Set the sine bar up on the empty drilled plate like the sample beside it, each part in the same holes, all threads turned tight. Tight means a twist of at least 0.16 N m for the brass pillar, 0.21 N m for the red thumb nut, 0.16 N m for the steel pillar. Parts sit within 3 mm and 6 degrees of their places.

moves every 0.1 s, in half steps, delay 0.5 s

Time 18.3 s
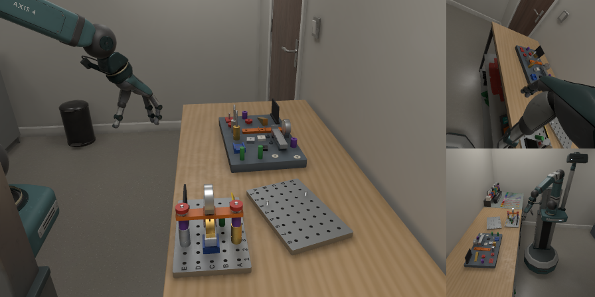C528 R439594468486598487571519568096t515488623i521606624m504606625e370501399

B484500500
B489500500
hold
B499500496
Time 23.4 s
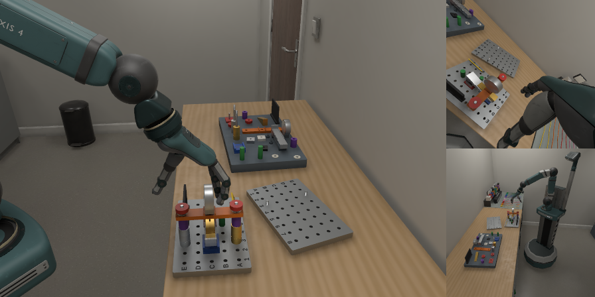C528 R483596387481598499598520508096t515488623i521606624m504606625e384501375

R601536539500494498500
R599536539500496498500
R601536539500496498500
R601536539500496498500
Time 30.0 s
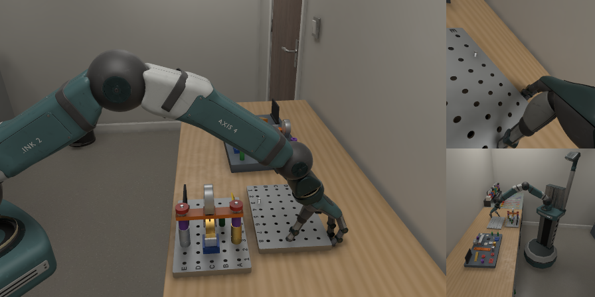C528 R550643407482598497597519517091t515488623i521594628m504594626e457541388

Ri500511497m500504499
Ri500509497
Rm500502500
hold
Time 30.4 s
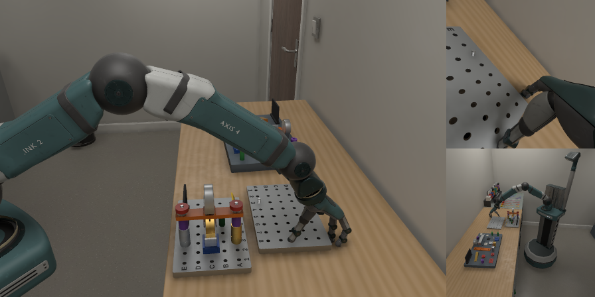C528 R551643407481598497597519516096t515488623i521593628m504604626e458542388

R500498500i501504499
R500492500
R500482500m500499500
R500476500i500502499
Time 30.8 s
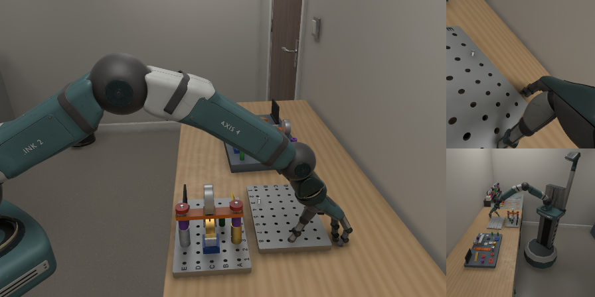C528 R551643407481598497597519516096t515488623i521603625m504607625e458542387

R500478500m500498500
R500486500
hold
hold
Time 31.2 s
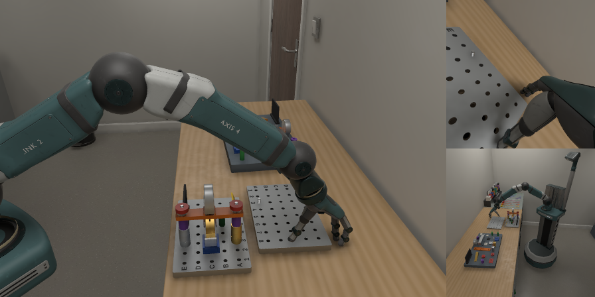C528 R551642407481598497597519516096t515488623i521605625m504608625e458542387

hold
hold
Ri499504499m500496501
Ri498504499m500477498
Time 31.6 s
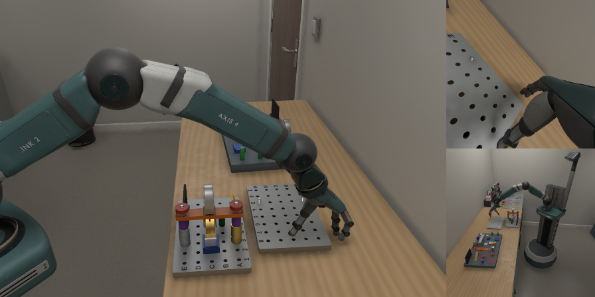C528 R551638407481598497597519516096t515488623i521602625m504606625e456540387

Ri496503499m500450480
Ri495501499m502445456
Rm502466457
Rm502488474
hold
Rm500499495
Rm500500496
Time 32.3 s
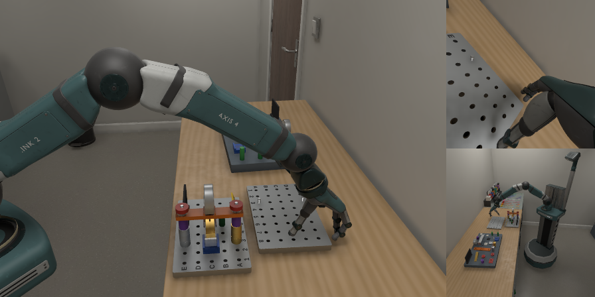C528 R551638407481598497597519516089t515488623i519605624m504578621e456540387

hold
hold
hold
hold
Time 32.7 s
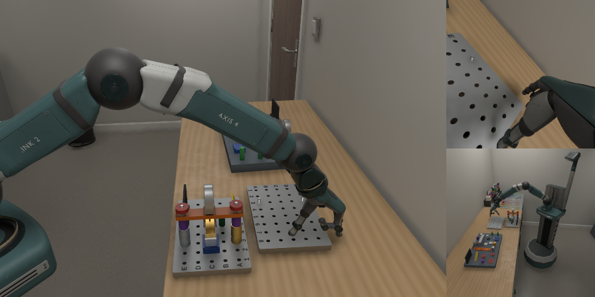C528 R551638407481598497597519516072t515488623i515606624m506544579e456540387

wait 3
R493494491502506498500t500511501i500488502
R488486478505510497500t500516500i500482498
R478476462505514497500t500514498i500484496
R470470448507518495500t500511493i500486485
R464462435507524493500t500512486i501489485
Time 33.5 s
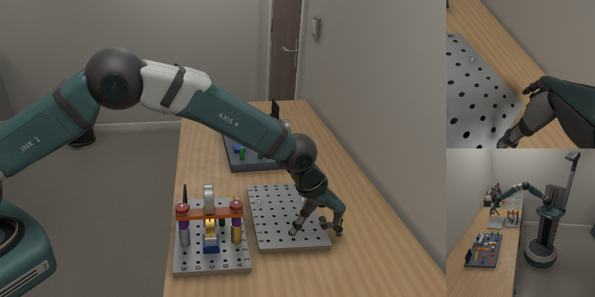C528 R551638407481598497597519516072t515488623i515606624m506544575e456540387

R458456426510526491500t500510485i501491489
R456454424508528491500t501509489i501497496
R456454424508526491500t500504495i500498499
R458456424507526493500t500503499
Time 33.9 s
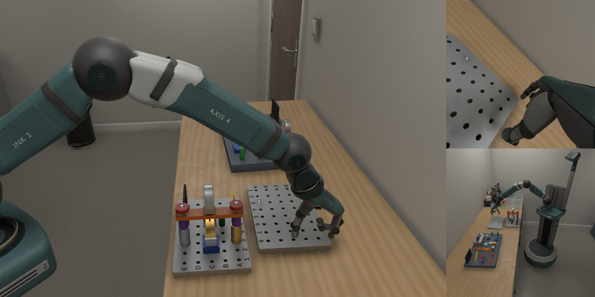C528 R548635401483599501598517509046t516504623i515586621m506544575e453536385

R458458424507526493500t500502500i500498500m500500499
R460458424506524491500i500499500
R461458429504522490500
R464464437503520492500
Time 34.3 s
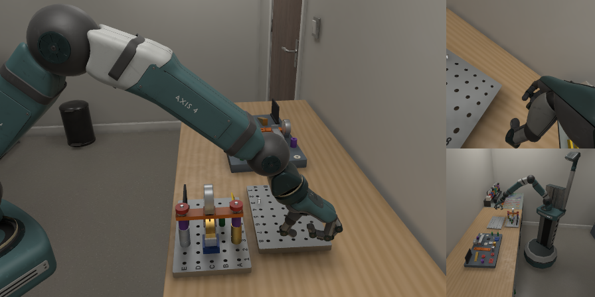C528 R539626387491599510599510490028t516517607i516576608m506544575e443524378

R470472448503516494500
R480480462503512496500m500500501
R486486473501508496500
hold
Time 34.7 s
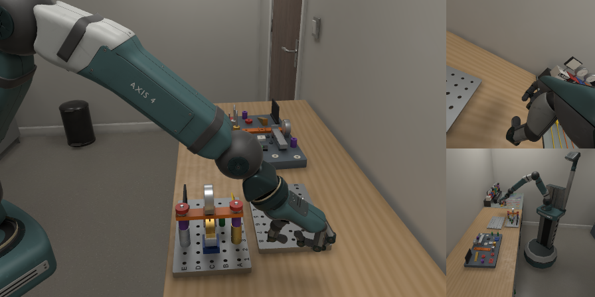C528 R531617372500599516596504473025t516519607i516574607m506544574e431514373

R497498493
hold
hold
hold
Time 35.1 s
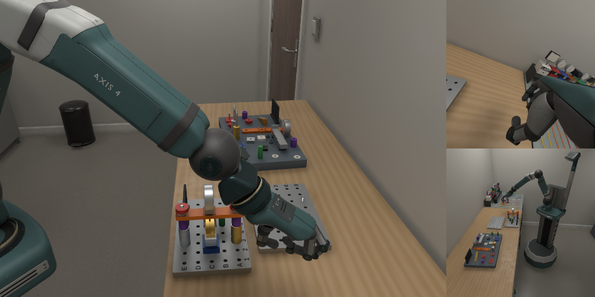C528 R526611362507598518593500462024t516520607i516574607m506544574e423510371

B500500506
B500500517
B500500531
R500500502 B500500543
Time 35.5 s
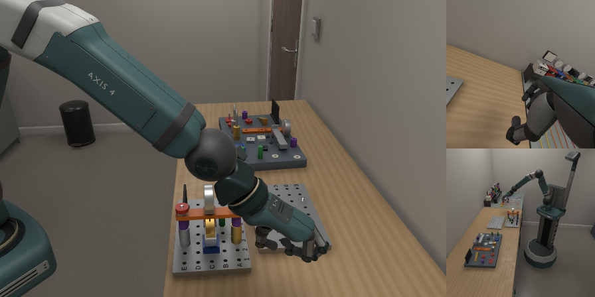C528 R525610361508598517592500462024t516520607i516574607m506544575e421509370

R500500502 B500500553
R500500502 B500500562
R499500502 B500500569
B500500575
B500500578
